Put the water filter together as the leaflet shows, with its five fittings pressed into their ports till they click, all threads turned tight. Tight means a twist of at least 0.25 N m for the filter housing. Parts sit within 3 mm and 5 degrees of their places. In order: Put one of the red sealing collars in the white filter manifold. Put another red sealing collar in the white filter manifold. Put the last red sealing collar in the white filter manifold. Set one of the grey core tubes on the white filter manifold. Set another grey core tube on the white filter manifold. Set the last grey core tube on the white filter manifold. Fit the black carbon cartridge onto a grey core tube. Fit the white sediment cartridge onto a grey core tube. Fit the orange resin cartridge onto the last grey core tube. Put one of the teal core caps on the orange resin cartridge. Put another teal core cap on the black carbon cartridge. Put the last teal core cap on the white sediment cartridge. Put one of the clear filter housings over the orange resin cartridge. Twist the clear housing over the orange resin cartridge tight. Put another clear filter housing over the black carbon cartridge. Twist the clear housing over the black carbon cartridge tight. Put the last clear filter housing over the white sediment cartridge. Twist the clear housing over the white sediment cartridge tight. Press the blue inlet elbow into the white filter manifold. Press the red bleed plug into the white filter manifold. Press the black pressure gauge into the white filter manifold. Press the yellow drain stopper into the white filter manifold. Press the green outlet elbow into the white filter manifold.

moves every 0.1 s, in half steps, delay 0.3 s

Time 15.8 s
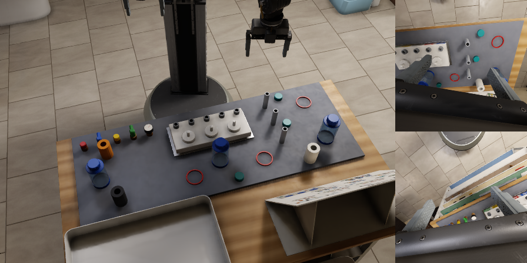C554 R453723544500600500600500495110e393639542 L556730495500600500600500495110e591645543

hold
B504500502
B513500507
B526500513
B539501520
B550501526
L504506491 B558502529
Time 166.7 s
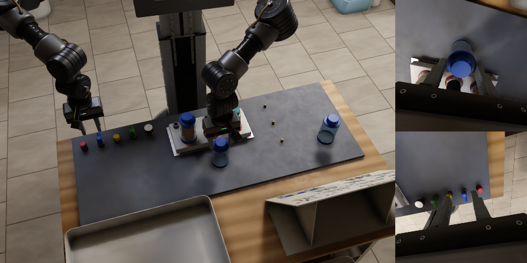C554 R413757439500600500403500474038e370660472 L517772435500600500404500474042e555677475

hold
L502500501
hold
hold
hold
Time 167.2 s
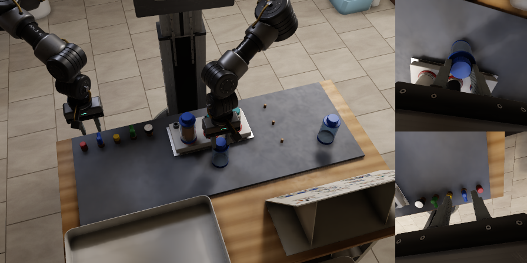C554 R413757439500600500403500474038e370660472 L517772435501600500404500474036e555677475

L500474500
L499446502
L498412504500494500500
L497398512500486500500
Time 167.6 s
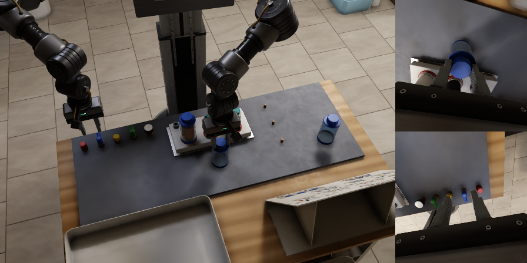C554 R413757439500600500403500474038e370660472 L517771435500600500404500474036e555676475

L494396519500474500500e517422512
L493408525500464500500e511418514
L493426530502460501500e509428515
L493440530502458501500e507440514
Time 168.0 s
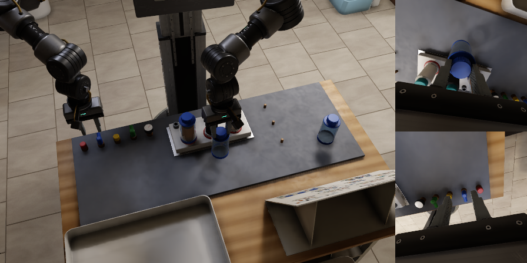C554 R413757439500600500403500474038e370660472 L516753437500600499406500465036e559664476

L493456532502458501500e505454513
L491460531500458500500e508464512
L491468531500458500500e507472510
L493472532500458500500e505470509
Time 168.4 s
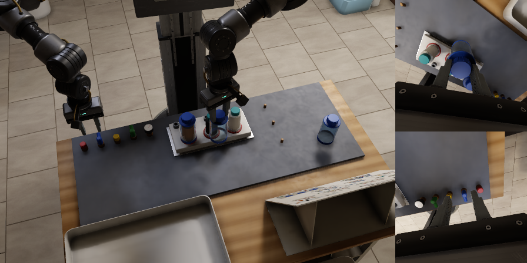C554 R413757439500600500403500474038e369660472 L515741442500600500419500441036e560652479

L493476530500458500500e505474509
L492480529500458500500e506482507
R500500500 L492484529502458501500e503480508
L492486529502458501500e501478507
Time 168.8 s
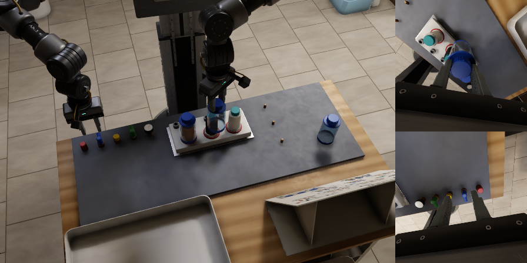C554 R413757439500600500403500474038e369660472 L514736447500600500437500423036e562647481

L493490532500460500500e504488506
L493494532500460500500e505498502
L493500530500460500500
L493506525502462501500
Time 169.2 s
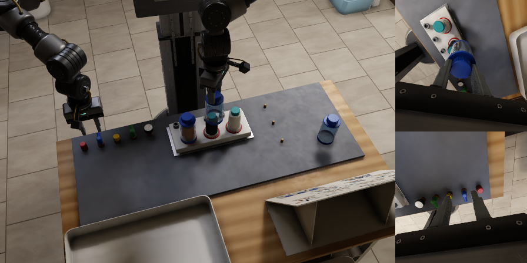C554 R413757439500600500403500474038e370660472 L512733453500600500461500408036e562643482

L493516521502472501500
L496520514500482500500
L499514508500490500500
L498504504500496500500
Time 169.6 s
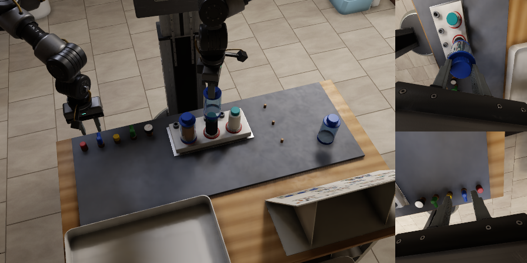C554 R413757439500600500403500474038e370660472 L510733459500600500486500401036e564644482

hold
hold
L500520500
L500542500
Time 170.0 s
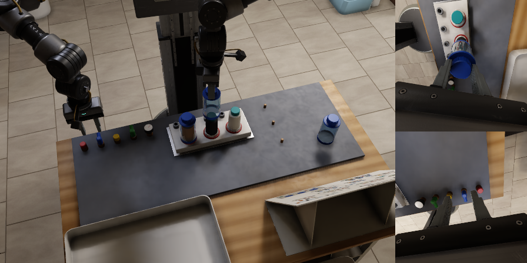C554 R413757439500600500403500474038e370660472 L510736460500600500492500400036e564646481

L502558501
L502560501
L500560500
L499560502
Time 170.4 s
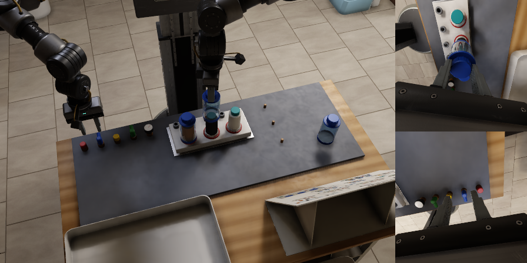C554 R413757439500600500403500474038e370660472 L510742460500600500492500400036e563651480

L499558502
L499554502e492534492
L500542500
L502528501
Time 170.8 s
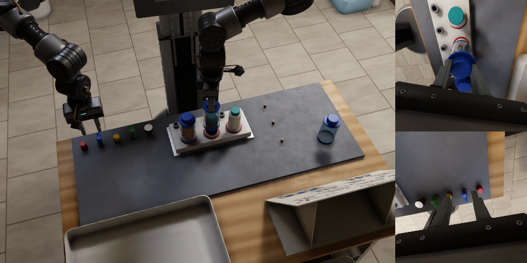C554 R413757439500600500403500474038e370660472 L510754460500600500492500400036e563659478

L502514501
hold
hold
L500502500500508500504
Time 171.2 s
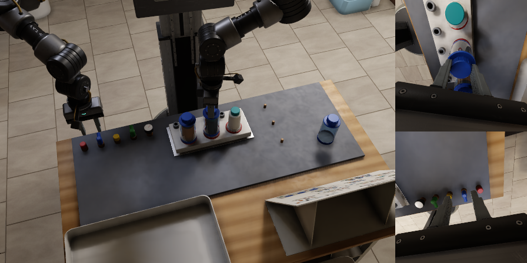C554 R413757439500600500403500474038e370660472 L510760460500600500492500400036e562663477

L500502500500522500500
L500502500500558500500
L500502500500592500500
L500502500500616500500e486474502
